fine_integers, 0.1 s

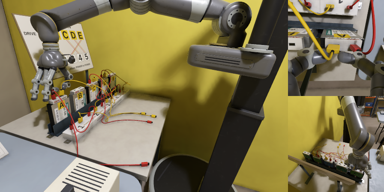R 609 481 193, -12 3 -99, -34 94 7, 15, tips 0 -26 159, 30 95 176, 0 13 159, -30 95 177. Base. Camera -54 755 454, 52 -76 -39, -80 -59 8
60854,48060,19308,5364,-29839,-815,1537,0,-2577,15911,3034,9475,17574,0,1289,15924,-3034,9488,17655,0,0,0

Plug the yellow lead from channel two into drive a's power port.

59916,48860,17555,5400,-29668,-922,7,0,-183,14628,3034,9479,17569,0,-1361,14097,-3034,9481,17661,1,1,0
